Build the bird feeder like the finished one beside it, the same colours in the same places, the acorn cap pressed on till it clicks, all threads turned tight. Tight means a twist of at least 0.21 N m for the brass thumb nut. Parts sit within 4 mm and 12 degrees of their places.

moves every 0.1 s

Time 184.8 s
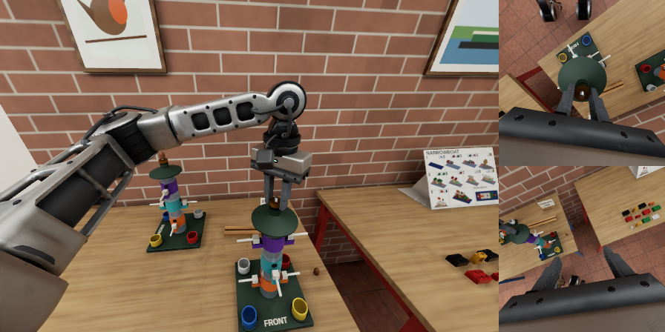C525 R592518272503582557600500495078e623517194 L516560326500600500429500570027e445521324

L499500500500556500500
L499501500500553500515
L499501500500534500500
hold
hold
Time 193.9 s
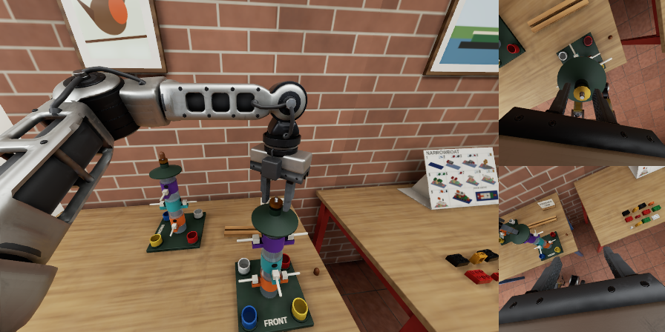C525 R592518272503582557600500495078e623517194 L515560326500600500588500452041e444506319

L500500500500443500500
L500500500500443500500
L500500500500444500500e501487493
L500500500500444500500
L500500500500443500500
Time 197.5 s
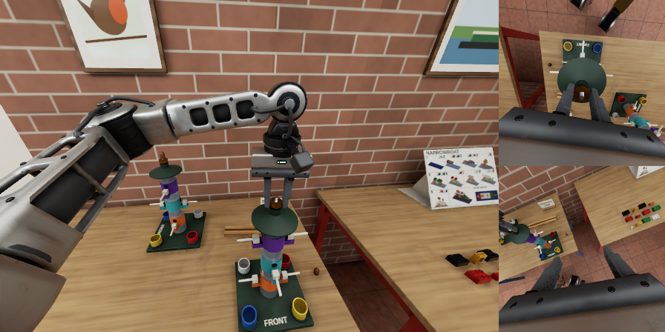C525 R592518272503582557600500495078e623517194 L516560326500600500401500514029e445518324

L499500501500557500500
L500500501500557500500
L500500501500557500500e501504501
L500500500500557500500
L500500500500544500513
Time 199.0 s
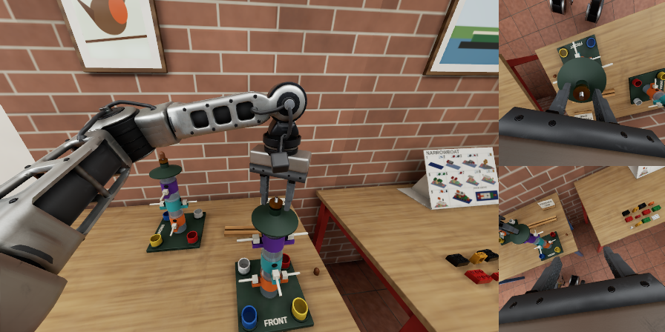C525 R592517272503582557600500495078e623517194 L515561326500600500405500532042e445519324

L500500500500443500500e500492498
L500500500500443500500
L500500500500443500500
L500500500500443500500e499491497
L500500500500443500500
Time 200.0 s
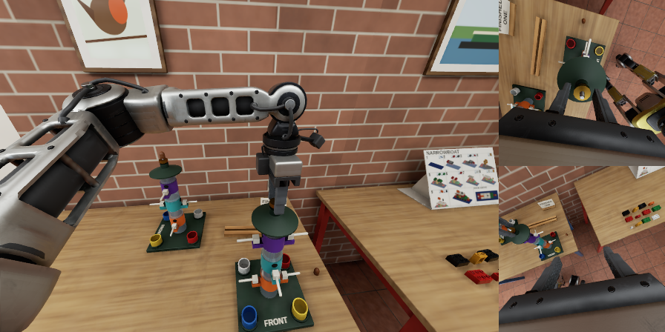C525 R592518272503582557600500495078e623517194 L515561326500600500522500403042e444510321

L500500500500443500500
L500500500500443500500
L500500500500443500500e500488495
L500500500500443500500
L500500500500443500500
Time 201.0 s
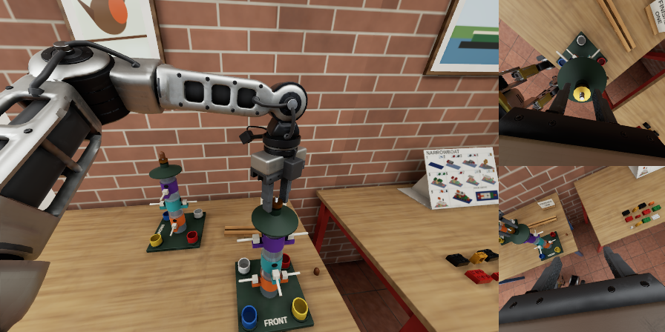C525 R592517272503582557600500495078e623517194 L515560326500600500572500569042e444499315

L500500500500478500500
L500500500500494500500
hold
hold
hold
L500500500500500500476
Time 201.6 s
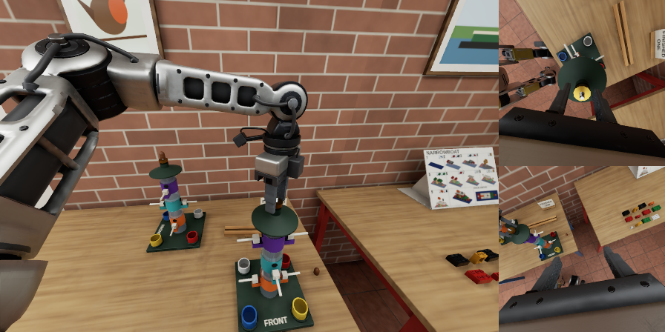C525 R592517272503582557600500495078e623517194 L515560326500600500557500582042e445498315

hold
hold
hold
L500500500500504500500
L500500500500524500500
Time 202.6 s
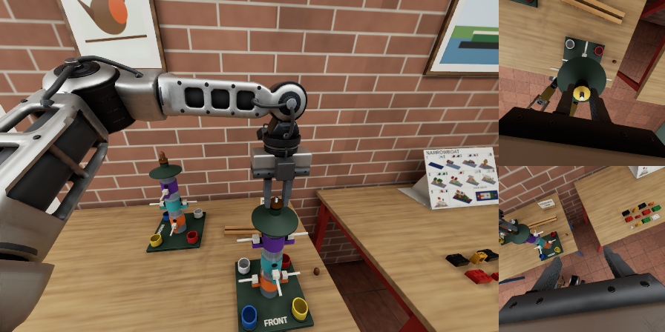C525 R592517272503582557600500495078e623517194 L516560326500600500600500499029e444504318

L499501500500557500500
L499501500500557500500
L499501500500557500500
L499501500500557500500e500507503
L499501500500557500500
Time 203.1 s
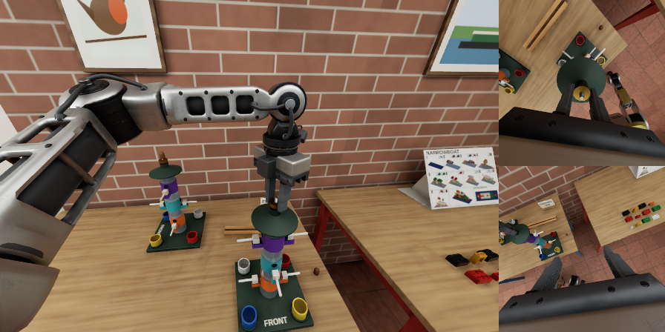C525 R592518272503582557600500495078e623517194 L516561326500600500548500413029e444509320

L499501500500557500500
L499501500500557500500
L499501500500557500500
L499501500500557500500
L499501500500557500500e500505502
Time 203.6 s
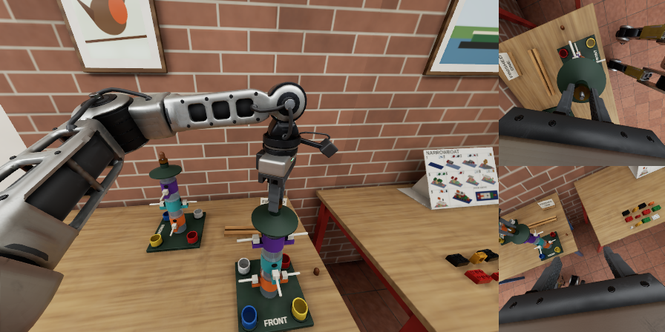C525 R592518272503582557600500495078e623517194 L516561326500600500457500410029e444515323

L499501500500557500500
L499501500500557500500
L499501501500557500500
L499501501500557500500
L499501501500557500500
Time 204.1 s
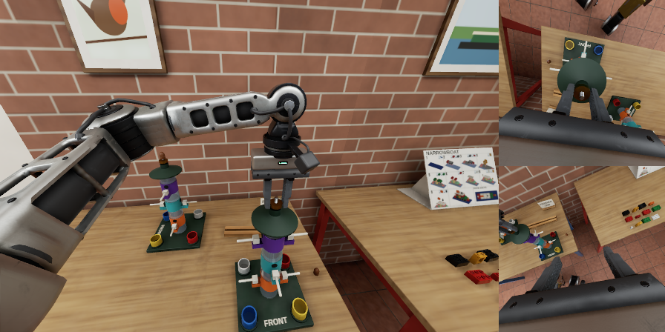C525 R592518272503582557600500495078e623517194 L516561326500600500400500504029e445519324

L499501501500557500500e500505501
L500501501500557500500
L500501501500557500500
L500501500500557500500
L500501500500553500513
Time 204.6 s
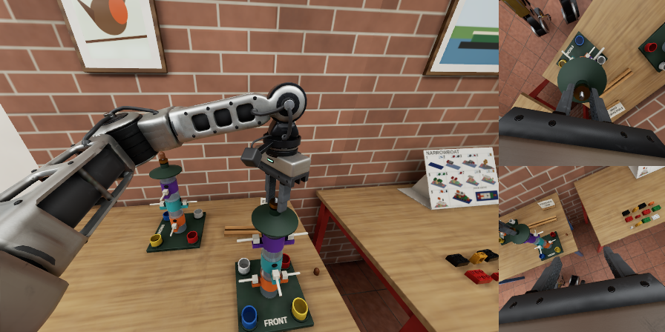C525 R592518272503582557600500495078e623517194 L516561326500600500454500589029e445522325

L500501500500534500500e499501500
hold
L500499500
L500499500500496500500
L500500500500477500500
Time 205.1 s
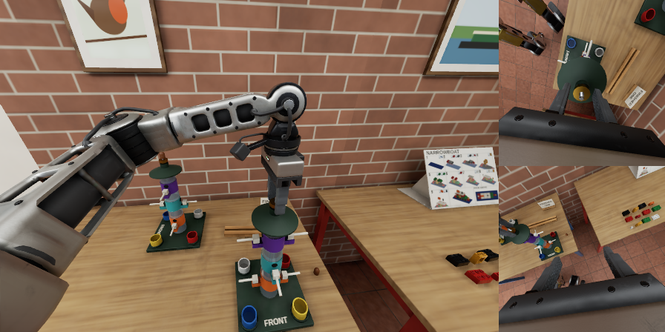C525 R592517272503582557600500495078e623517194 L515561326500600500480500598042e445522325

L500500500500455500500
L500500500500445500500
L500500500500443500500
L500500500500443499500e498492498
L500500500500443499500
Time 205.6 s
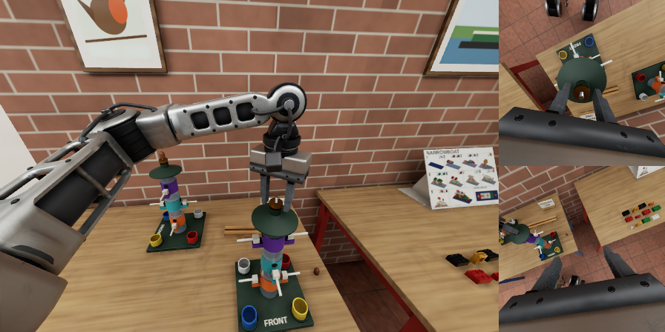C525 R592517272503582557600500495078e623517194 L515561326500600500409500541042e445520324

L500500500500443500500
L500500500500443500500
L500500500500443500500e498490497
L500500500500443500500
L500500500500443500500
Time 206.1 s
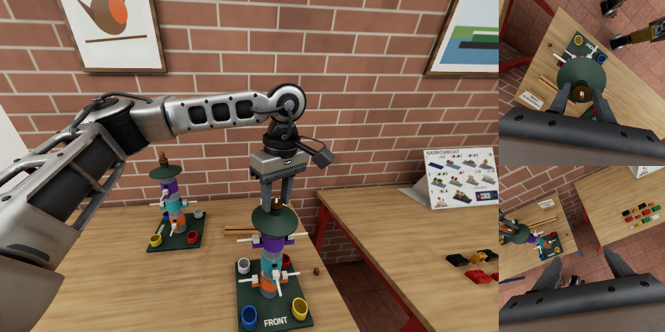C525 R592518272503582557600500495078e623517194 L515561326500600500419500441042e444515323

L500500500500443500500
L500500500500443500500
L500500500500443500500e499489496
L500500500500443500500
L500499500500443500500
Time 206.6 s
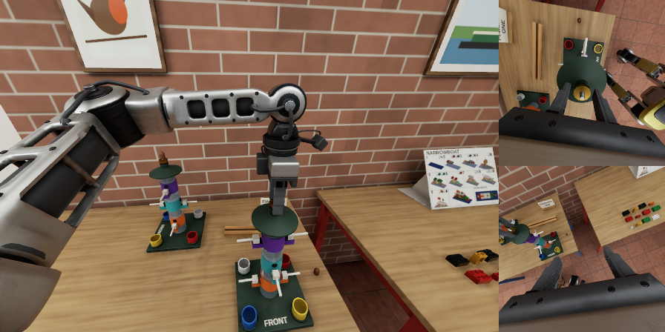C525 R592518272503582557600500495078e623517194 L515561326500600500512500401042e444511321

L500500500500443500500
L500500500500443500500
L500500500501444500500
L501500500501444500500e500488495
L500500500500443500500
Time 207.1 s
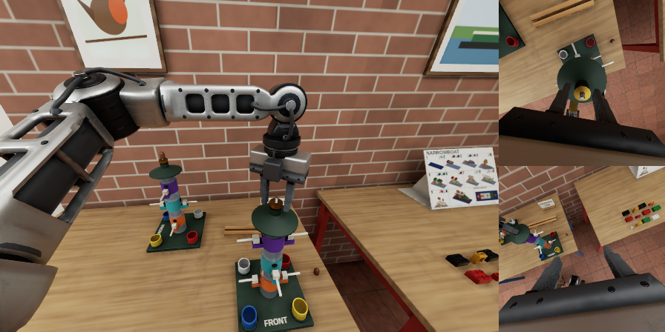C525 R592518272503582557600500495078e623517194 L516561326500600500592500461042e444506319

L500500500500443500500
L500500500500443500500
L500500500500443500500e501487493
L500500500500443500500
L500500500500447500500
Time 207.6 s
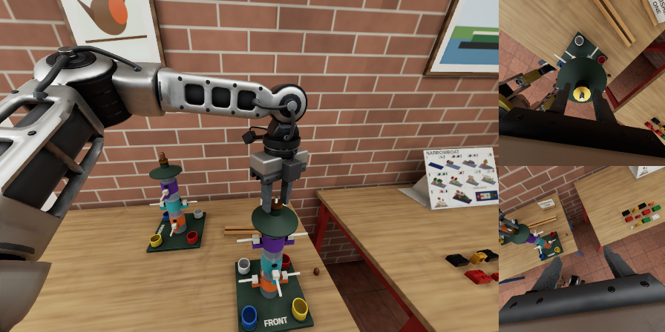C525 R592518272503582557600500495078e623517194 L515561326500600500579500561042e444500316

L500500500500466500500
hold
hold
hold
L500500500500500500476
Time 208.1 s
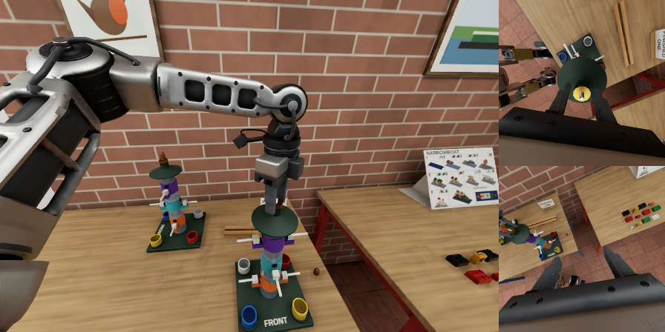C525 R592518272503582557600500495078e623517194 L515561326500600500557500582042e445499315

hold
hold
hold
L500500500500513500500
L500500500500535500500
L500500500500551500500
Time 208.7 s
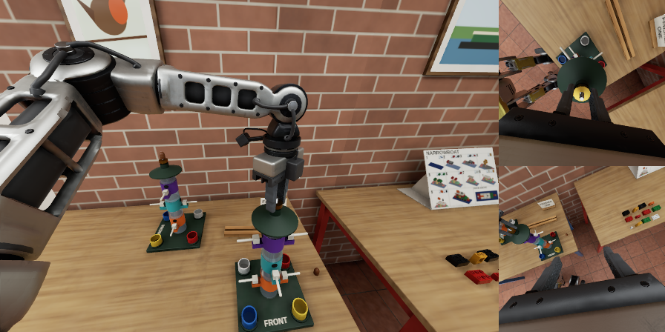C525 R592518272503582557600500495078e623517194 L516561326500600500575500566028e444500316

L500500500500556500500
L500500500500557500500e498510505
L500500500500557500500
L500500500500557500500
L499500500500557500500
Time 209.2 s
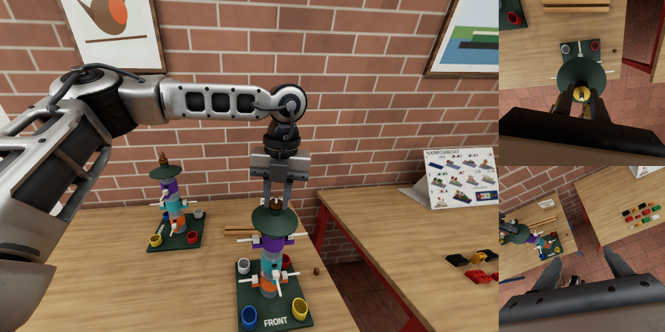C525 R592518272503582557600500495078e623517194 L516561326500600500595500468028e444506319

L499500500500557500500e499508503
L499500500500557500500
L499500500500557500500
L499500500500557500500
L499500500500557501500
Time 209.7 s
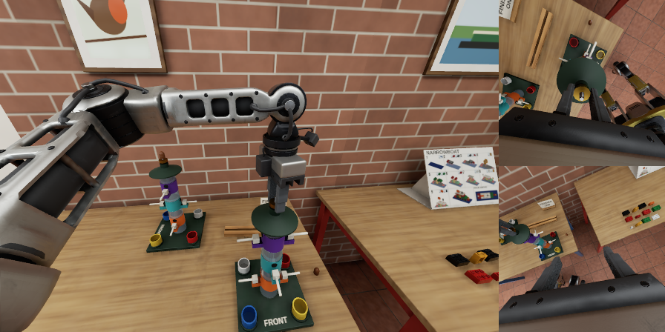C525 R592517272503582557600500495078e622517194 L516561326500600500519500402028e443511321

L499500500500557501500e501507503
L499500500500557500500
L499500500500557500500
L499500500500557500500
L499500500500557500500e502506502
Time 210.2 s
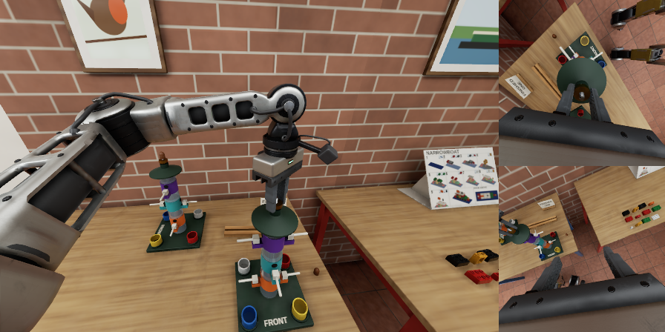C525 R592518272503582557600500495078e623517194 L516561326500600500424500435028e444517323

L499500500500557500500
L500500500500558500500
L500500500500558500500
L499500500500557500500e501504501
L499500500500557500500
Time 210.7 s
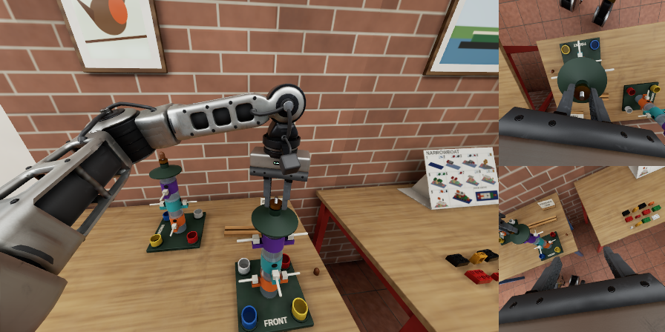C525 R592518272503582557600500495078e623517194 L516561326500600500403500525027e445520324

L499500500500557500500
L499500500500558500500
L499500500501558500500
L499500500501545500515
L499500500500523501500
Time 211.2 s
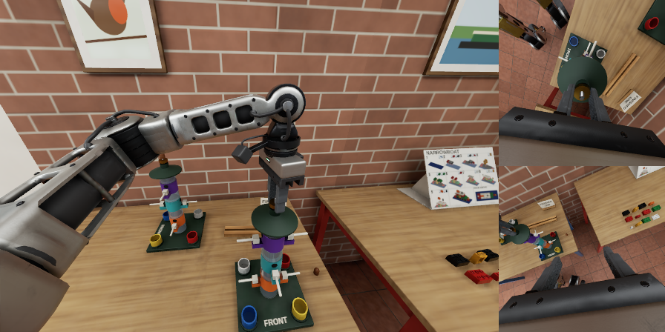C525 R592518272503582557600500495078e623517194 L516561326501600500476500597029e445524325

hold
L500500500500501500500
L500500500500488500500e498495499
L500500500500467500500
L500500500500453500500
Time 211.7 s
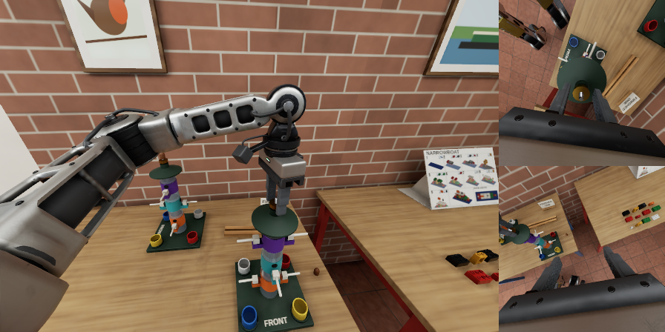C525 R592518272503582557600500495078e623517194 L515561326500600500461500592042e445522325

L500500500500448500500
L500500500501447500500
L500500500501447500500e498492498
L500500500500447500500
L500500500500447499500
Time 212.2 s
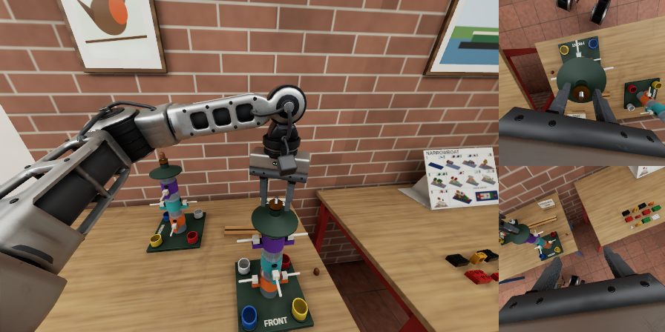C525 R592518272503582557600500495078e623517194 L515561326500600500402500520042e445519324

L500500500500447499500
L500500500500447500500e498491497
L500500500500447500500
L501499500500448500500
L500500500500459500500
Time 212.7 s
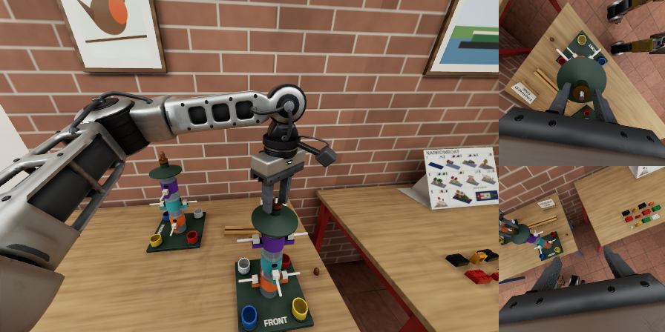C525 R592517272503582557600500495078e623517194 L515561326500600500429500430042e444515323

L500500500500480500500
L500500499500495500500
hold
hold
hold
L500500500500500500476
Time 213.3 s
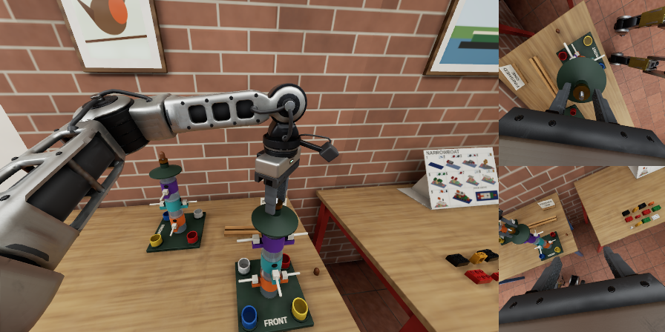C525 R592517272503582557600500495078e623517194 L515561326500600500443500418042e444515323

hold
hold
hold
L500500500500504500500
L500501500500523500500
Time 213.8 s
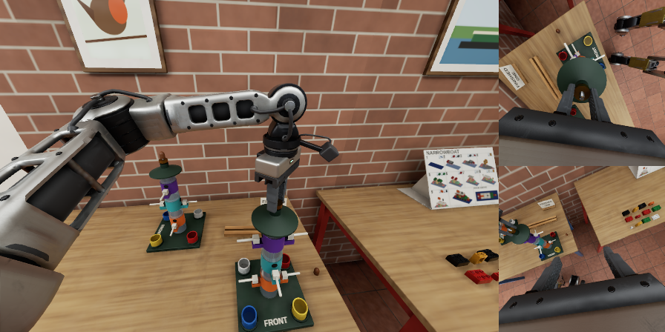C525 R592517272503582557600500495078e623517194 L516561326500600500442500419027e444515323

L500501500500544500500
L500501500500554500500e500506502
L500501500500556500500
L500500500500556500500
L499500500500553500500
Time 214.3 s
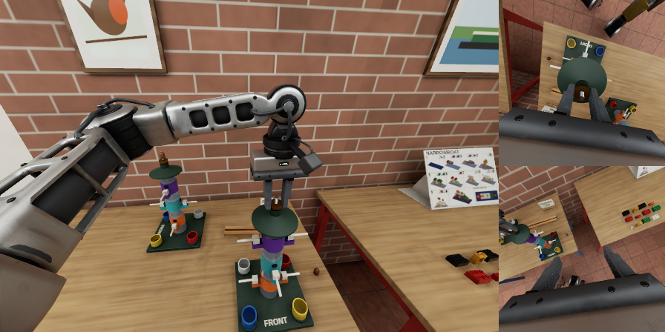C525 R592518272503582557600500495078e623517194 L516561326500600500400500495027e444519324

L499500500500534500500
L499500500500514500500
hold
hold
L499500500500502501522
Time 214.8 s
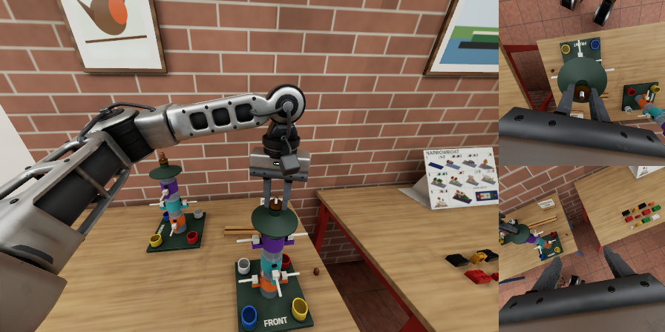C525 R592518272503582557600500495078e623517194 L516561326501600500403500524028e444520324

hold
L500500500
hold
R500501501500501500465 L501498500
R498508505498502500500 L500490500
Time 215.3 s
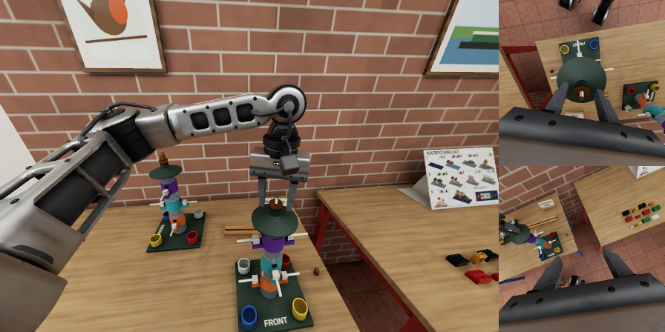C525 R592518272503582557600500494061e623517194 L515561326500600500403500526050e445520324

R495518510497503500500 L499480499
R491532519495505500500 L494473497499495500500e496485495
R488545526493507501500 L486472494497488500500e487479492
R485552531492508501500 L470480488495477500500e471482490
R484554532492509501500 L457489482492466500500e455491488
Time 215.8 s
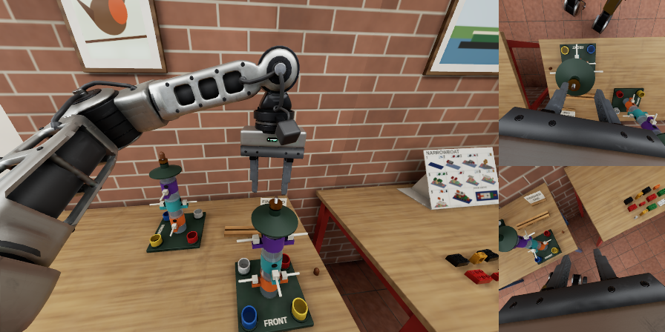C525 R587537283508588547599500484043e623514203 L509549323500600497400500508050e439512321

R484555532492509502500 L450493481490457499500
R484555533492509502500 L448494483489452497500
R484555533493509502500e491497549 L451494487489449495500
R484555533493509503500e488501550 L454494491490449493500
R484555532493509503500e486507551 L458493495492449492500
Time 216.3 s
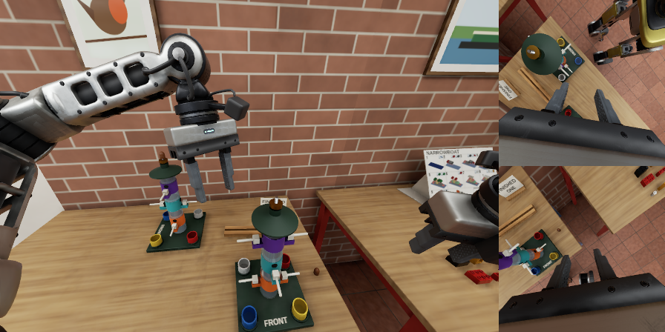C525 R578566300511594532595500467043e619512228 L483545315518597485431501428050e407517309

R484555533492509503500e483513552 L461493500493449490500
R484554533492509503500e480518550 L461493507495449489500
R484554533493509504500e477524548 L459493512498449489500
R484554533493509504500e475529545 L456493517500450489500
R484555533493510504500e472533542 L453493522502450490500
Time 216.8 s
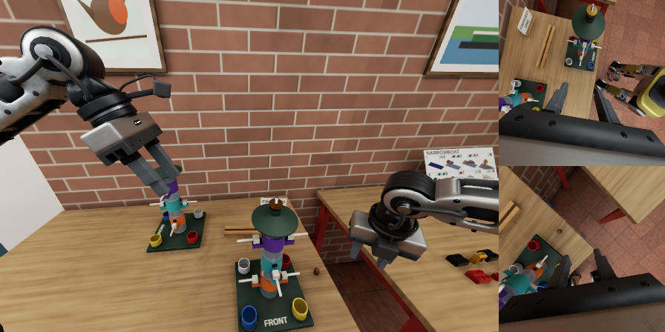C525 R569596318509598515588499452043e608523255 L461542320543590509518501402050e384533286

R483555534494510504500e468534538 L450494526504452491500
R483554534494509505500 L452494527505456492500
R484552533494508505500 L463495522504467494500
R485548531495508505500 L476496516503479497500
R489537523496507503500 L488498508502490499500
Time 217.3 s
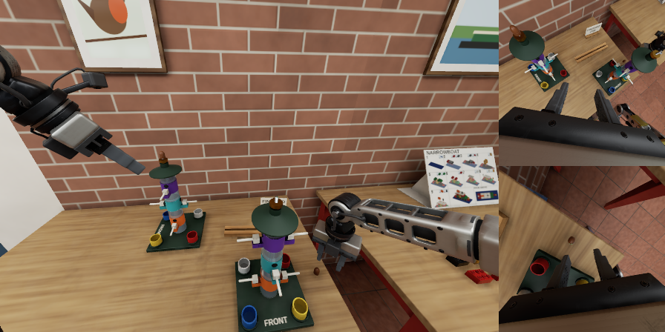C525 R560624335502600502579499439043e588544273 L439538332537582544577500436050e379543274

R493523515498504502500
R497510509500502501500 L500500500
R499503504
R500500501
hold
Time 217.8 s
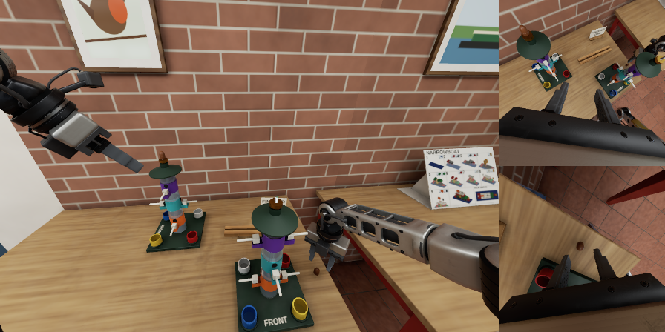C525 R558631339500600500576499435043e581550275 L438538332535582546579500438050e379544274

R501501500
R500510501
R499521502500500501500
R499526501
R499524501
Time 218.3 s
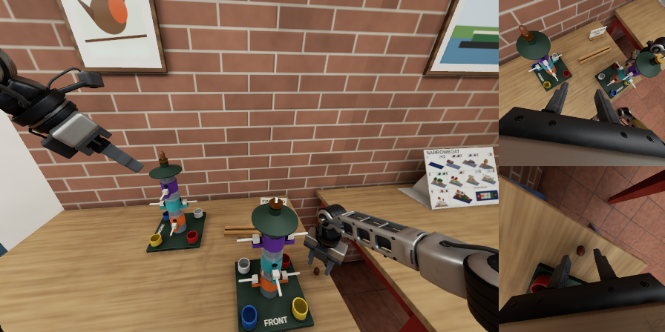C525 R558638339499600500576500435043e578555276 L438538332535582545579500438050e379544274

R500516501
R500507500500500500460
R501502500500500500460
R500500500500500500471
R500500500
R500499500
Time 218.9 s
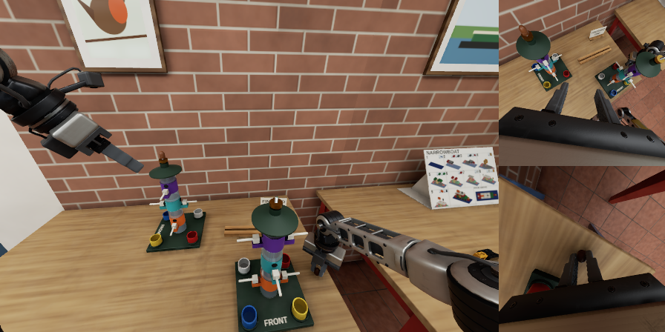C525 R558642339500600500576500435016e575558276 L438538332535582545579500438050e379544274

R500491500
R500479501
R498462503500499500500
R495448506500498500500
R489442513500495500500
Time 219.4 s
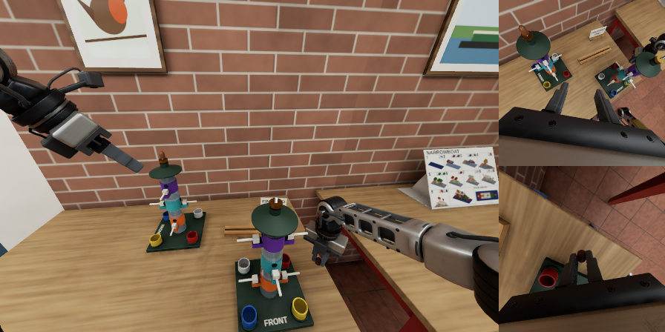C525 R558630340500600500577500436016e580549276 L438538332535582545579500438050e379544274

R483442519499492500500
R477442518499490500500
R475442513500490500500
R474441506500490500500
R473441500500489500500
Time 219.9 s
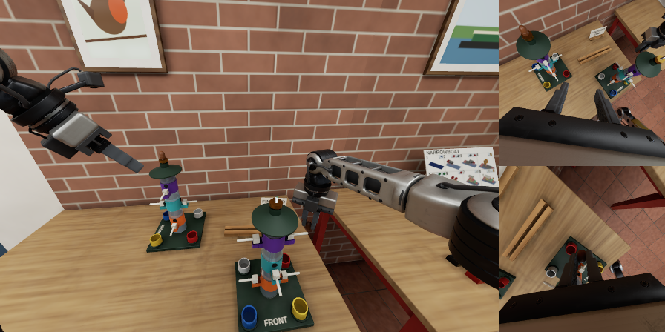C525 R546595348500600500587500451016e569534280 L438538332535582545579500438050e379544274

R473441495500489500500
R474442491500489500500
R475442487500489500500
R476443482500490500500
R478445475500490500500
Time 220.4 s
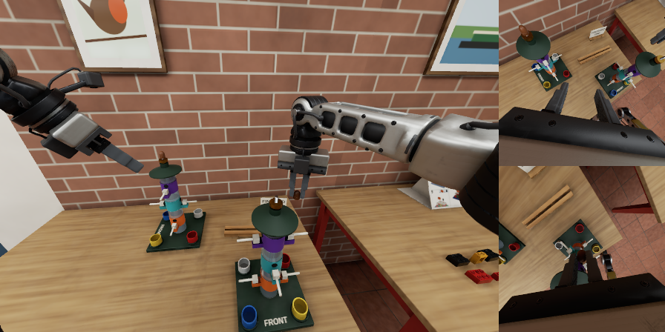C525 R532563343500600500595500469016e564517278 L438538332535582545579500438050e379544274

R480449469499491500500
R478458467499492501500
R474470469499494501500
R475485478500496500500
R479497488
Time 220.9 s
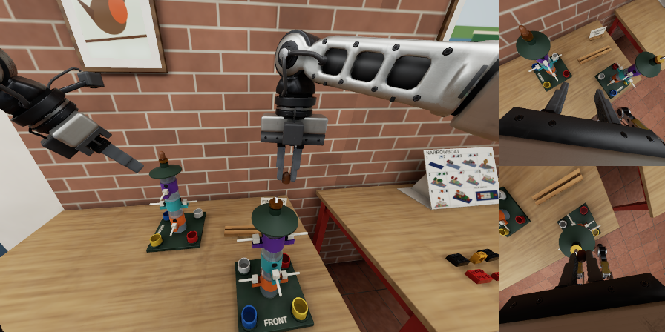C525 R519544327500600500598500482016e565505274 L438538332535582545579500438050e379544274

R488501495
hold
hold
hold
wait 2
R500508500
